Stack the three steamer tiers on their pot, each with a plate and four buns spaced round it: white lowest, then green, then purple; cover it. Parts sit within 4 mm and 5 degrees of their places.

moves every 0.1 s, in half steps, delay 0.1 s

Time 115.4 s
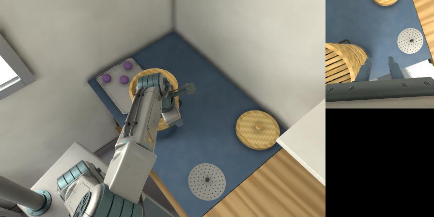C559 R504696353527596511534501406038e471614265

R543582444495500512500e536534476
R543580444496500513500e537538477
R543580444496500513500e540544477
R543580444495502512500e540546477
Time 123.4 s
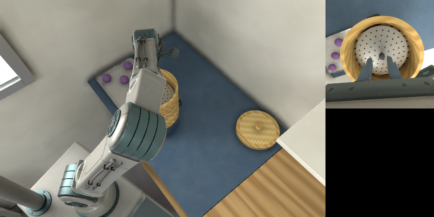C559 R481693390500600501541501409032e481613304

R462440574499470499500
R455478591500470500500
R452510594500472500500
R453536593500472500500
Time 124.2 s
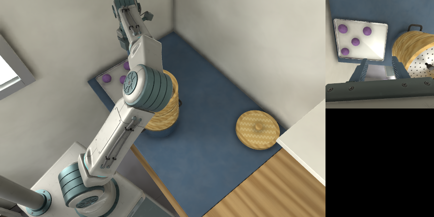C559 R463695425500600500575500434054e485625338

R466576567501472499500
R473564554501478501500e513570563
R479546541501482501500e541604553
R487532529500488500500e556640551
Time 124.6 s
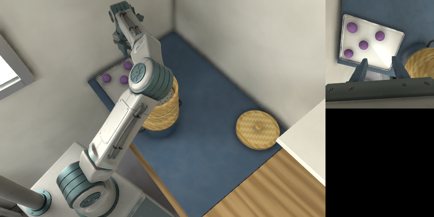C559 R456710438500600500586500449054e485638355

R496518516e541608532
R500506506503500500500e517542508
Re504506498
hold
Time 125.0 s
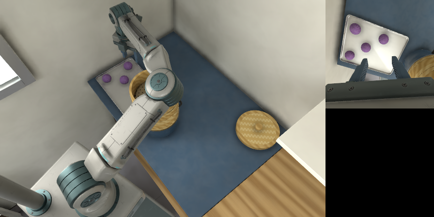C559 R455713441500600501588500452054e493658362

hold
hold
R503496497
R506490497
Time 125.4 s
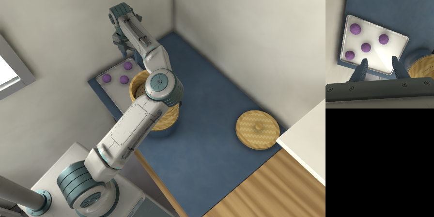C559 R455713441500600501588500452054e493658362

R511476494503500503500
R518460489504500504500e511474473
R526448483507498504500e512462463
R530434479510498504500e513456453
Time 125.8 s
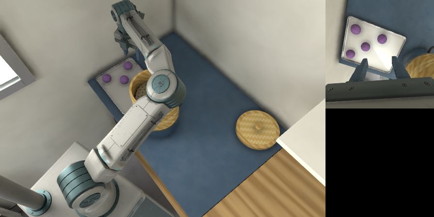C559 R458707440498600503588503452054e495655359

R534424472510498504500e514452443
R537412466510498504500e510444433
R534406460513498504500e505438426
R529400451514496502500e499434418
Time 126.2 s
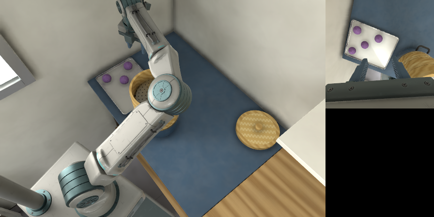C559 R466689433495599511588509454054e497645346

R524398444513496501500e490430410
R517398440514494499500e479428408
R506400437513492498500e466426407
R496406436511492497500e453426409
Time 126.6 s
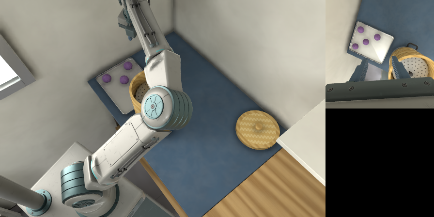C559 R470667421495597522590514459054e495630327

R484418437510492492500e441428414
R475430442508492491500e428434421
R465442446504492490500e418438433
R457458455501492490500e408442446
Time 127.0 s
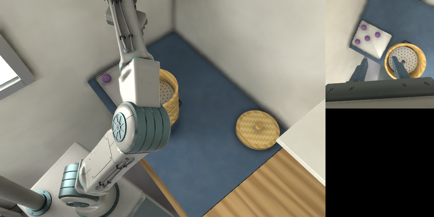C559 R466650408498596529593512465054e483614308

R453476465497492492500e402448459
R452492475494492492500e397454474
R451508485493492493500e396462489
R454524494490494493500e400470503
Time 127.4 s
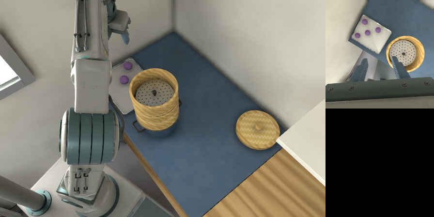C559 R456645401503596527596505471054e462603298

R459536500488496495500e403478517
R466546507487496496500e409484528
R474556511487498499500e420490538
R481562512486500501500e431496546
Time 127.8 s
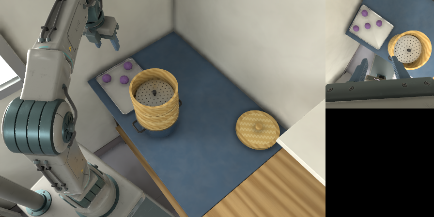C559 R447654401506598519597499474054e441598302

R488564510486500503500
R492564512486500503500
R498562511489502503500e460506550
R501558511490504505500e474506547
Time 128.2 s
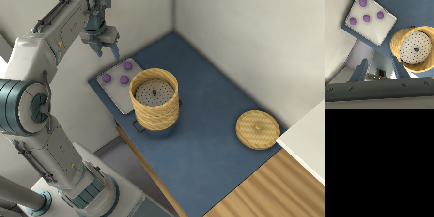C559 R445668404504600508597498474054e427598312

R505552507490504505500
R504544504492502503500
R503536503494502503500
R504526501497502503500
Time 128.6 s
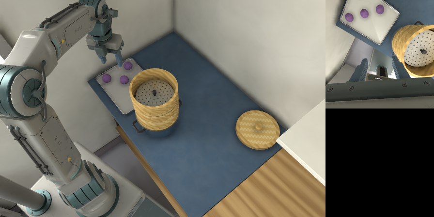C559 R445679406501600501596499472054e422599322

R504516501
R501506501499500501500
hold
hold
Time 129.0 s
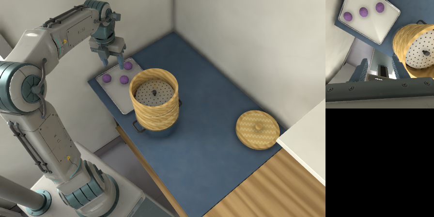C559 R446681406500600500596500472054e421600325

R499514513
R499532531
R498552552500498497500
R496566567
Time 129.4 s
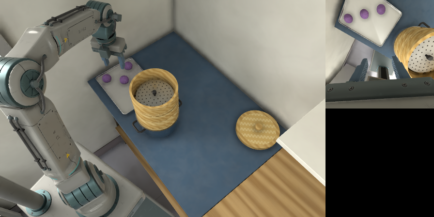C559 R446686410500600500596500472054e419602329

R496574572500496500500
R496576575501494501500
R496576575501492501500
R495576574501492499500
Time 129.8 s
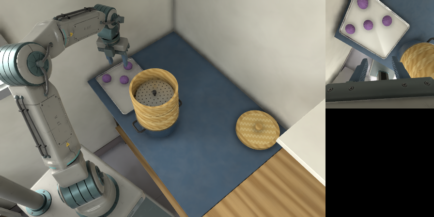C559 R445702426500600500597500476054e414611348

R495576577501494499500
R495576577503494500500
R496576575501494501500
R495574574501494501500
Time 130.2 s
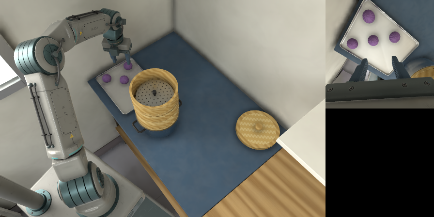C559 R443719443501600500598499481054e413624366

R495574577501492499500
R495574577501492499500e506586562
R495572571e508588556
R496564564503498500500e514582548
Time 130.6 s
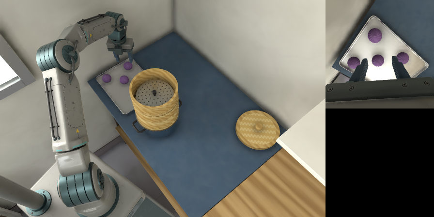C559 R442735459501600500599499486054e415641380

R498548550503498500500
R497530533
R499514516
R499504504
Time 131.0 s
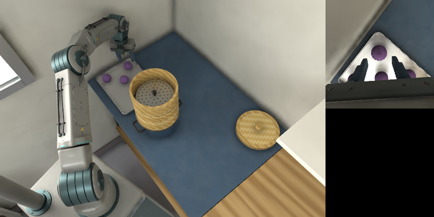C559 R442744468501600500599499487054e418656388

R500498500
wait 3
R500498500
hold
hold
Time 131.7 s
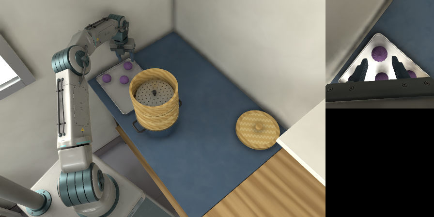C559 R441744469501600501599499487054e418657388

hold
R500512500
R500526500
R500542500499500501500
R501550501
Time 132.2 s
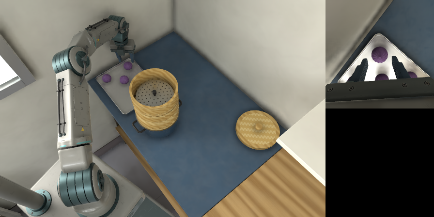C559 R441747469501600501599499487054e418658389

R501542501
R501530499500500500493
R501516499
R500508500
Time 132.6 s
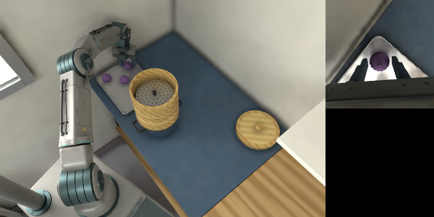C559 R442756469500600500599500487049e419663391

hold
hold
R501500499500500500496
hold
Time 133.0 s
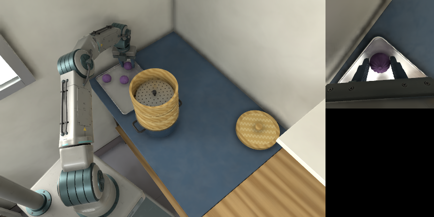C559 R442757469500600500599500487047e419664391

hold
R500500500500500500494
hold
hold
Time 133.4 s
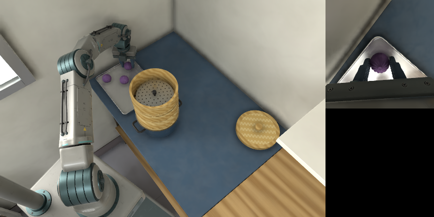C559 R442757469500600500599500487042e419664391

hold
hold
R500482497
R504462493
R513436480
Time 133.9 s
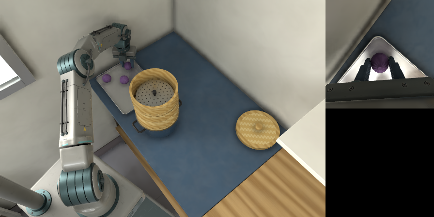C559 R442756469500600500599500487039e419663391

R521420465
R529412451e494416459
R535414440e495416455
R540416436500500500500e502418450
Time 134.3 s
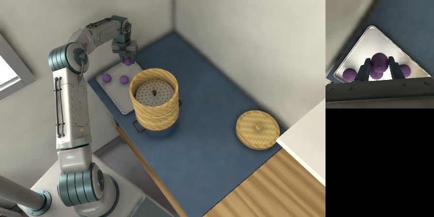C559 R446740462500600500599500487039e419648385

R539418433
R539418433
R539418433
R541418434
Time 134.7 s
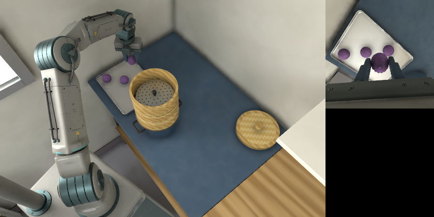C559 R454722447500600501599500487039e420631373

R542418433
R539418433
R541420434e509452440
R541422432
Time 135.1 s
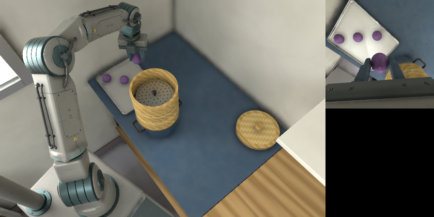C559 R463704433501600501599500487039e423617359

R542424430
R547432424
R550448418
R551470417
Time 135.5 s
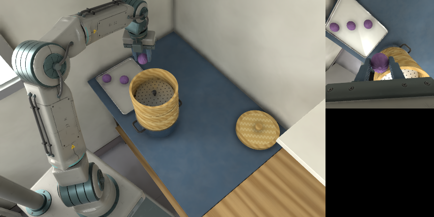C559 R472688417500600501599500487039e426608345

R547492421
R536510443
R520520467
R506516487
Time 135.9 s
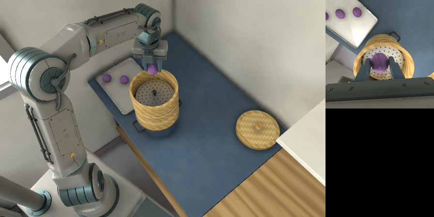C559 R482686401500600501599500487039e430603335

hold
hold
hold
hold
hold
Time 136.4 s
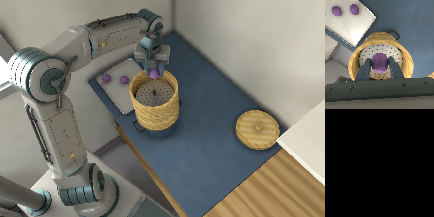C559 R483688400501600500599499487039e431603334

R500520500
R500540500
R501560501e496512529
R501568501e496516534
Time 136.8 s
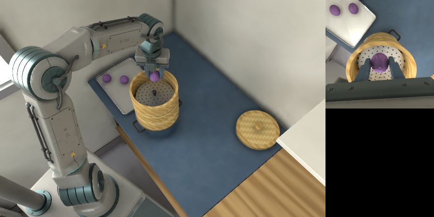C559 R483693400501600500599500487039e431603336

R500556500e498512528
R500538500
R500520500
R499510499500500500515
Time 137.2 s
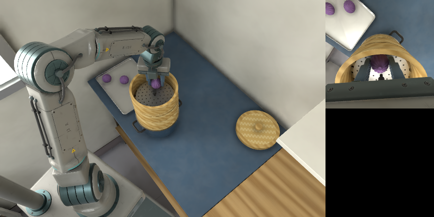C559 R483705400500600500599500487039e430606342

hold
hold
hold
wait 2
R500480500
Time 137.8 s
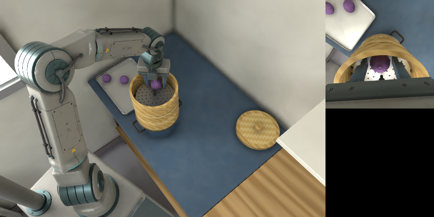C559 R483705400501600500599500487054e430606342

R501456501
R500428500
R500408500
R494398503
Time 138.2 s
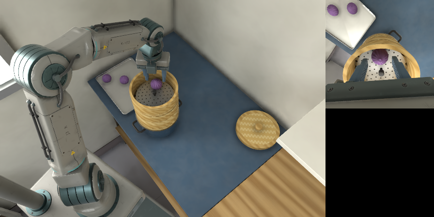C559 R483694400501600500599499487054e430604338

R485398511
R466412526
R445436539
R429476551e477506517
